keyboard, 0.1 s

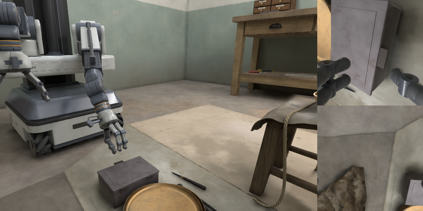R -427 151 596, 0 100 0, 71 0 71, 126, tips 0 -75 146, 12 74 147, -12 74 147. L -152 352 675, 39 83 -40, -58 55 60, 49, tips 0 33 145, 12 -32 146, -12 -32 146. Camera 477, 0 27 96, 100 0 0

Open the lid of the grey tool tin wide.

L> a1 f3 e2
